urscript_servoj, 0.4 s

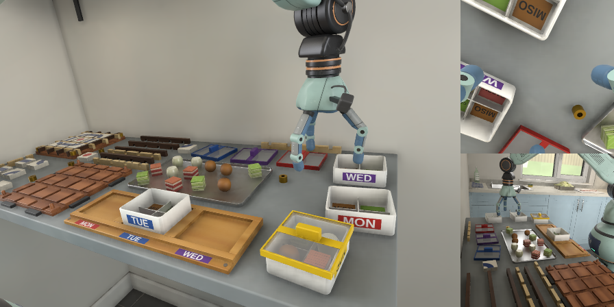R joints 12 38 80 2 55 -121, 555 -122 935, -2 1 -100, -31 95 1, 111, tips 0 -63 147, 55 32 147, -55 32 147. Torso joints 279. Base. Camera 63 -368 1146, 66 67 -34, 68 -73 -11
servoj([0.2133, 0.6693, 1.3998, 0.0367, 0.9591, -2.1138])
rq_move(56)
set_thumb([0.000, -0.063, 0.147])
set_index([0.055, 0.032, 0.147])
set_middle([-0.055, 0.032, 0.147])
set_torso([0.279])
set_base([0.000, 0.000, 0.0000])

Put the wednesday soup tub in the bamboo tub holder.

servoj([0.2620, 0.9192, 0.9263, 0.0343, 1.1733, -2.1663])
rq_move(55)
set_base([0.000, 0.000, -0.0001])
